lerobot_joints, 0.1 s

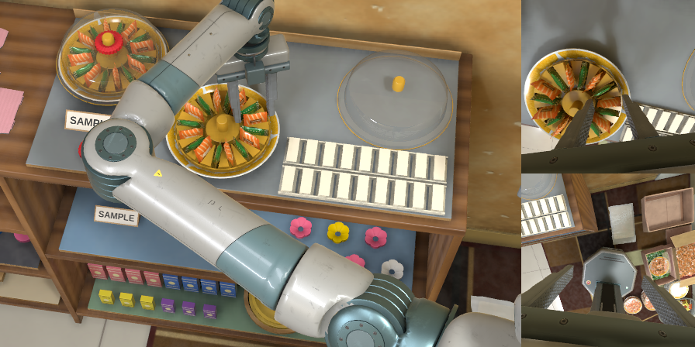R joints 114 5 -68 111 -59 103 -66, 356 64 1145, 0 0 -100, 0 -100 0, 128. L joints -38 93 39 98 97 -94 52, 441 626 899, -7 -6 -100, 67 -74 0, 53. Torso joints 610. Base. Camera -352 167 2213, 44 25 -86, 47 -88 -1
{"right_j1.pos": 113.6, "right_j2.pos": 5.0, "right_j3.pos": -67.5, "right_j4.pos": 110.5, "right_j5.pos": -58.7, "right_j6.pos": 102.6, "right_j7.pos": -66.2, "right_grip.pos": 100, "left_j1.pos": -37.7, "left_j2.pos": 93.3, "left_j3.pos": 39.2, "left_j4.pos": 98.0, "left_j5.pos": 96.7, "left_j6.pos": -94.0, "left_j7.pos": 52.3, "left_grip.pos": 41, "t1.pos": 610.1, "forward.pos": 0.0, "left.pos": 0.0, "turn_left.pos": 0.0}

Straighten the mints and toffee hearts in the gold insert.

{"right_j1.pos": 113.6, "right_j2.pos": 5.0, "right_j3.pos": -67.5, "right_j4.pos": 110.5, "right_j5.pos": -58.7, "right_j6.pos": 102.6, "right_j7.pos": -66.2, "right_grip.pos": 100, "left_j1.pos": -37.0, "left_j2.pos": 93.4, "left_j3.pos": 39.7, "left_j4.pos": 97.9, "left_j5.pos": 97.0, "left_j6.pos": -95.2, "left_j7.pos": 52.4, "left_grip.pos": 46, "t1.pos": 610.1, "forward.pos": 0.0, "left.pos": 0.0, "turn_left.pos": 0.0}
